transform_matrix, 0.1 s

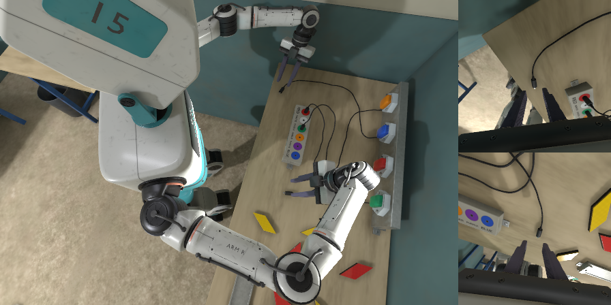R 436 -209 84, -42 14 -90, -24 -97 -4, 40. L 539 266 67, -28 -27 -92, 69 -72 0, 40. Base. Camera 234 -310 861, -1 35 -94, 98 -20 -8
right matrix: 0.874 -0.245 -0.420 0.436 -0.202 -0.969 0.145 -0.209 -0.443 -0.042 -0.896 0.084; gripper: 0.040
left matrix: 0.665 0.691 -0.283 0.539 0.637 -0.723 -0.269 0.266 -0.391 -0.001 -0.921 0.067; gripper: 0.040
base: 0.000 0.000 0.000

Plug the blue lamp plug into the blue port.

right matrix: 0.818 -0.273 -0.506 0.433 -0.225 -0.962 0.155 -0.216 -0.529 -0.013 -0.849 0.071
left matrix: 0.666 0.691 -0.281 0.539 0.636 -0.723 -0.269 0.267 -0.389 0.001 -0.921 0.067
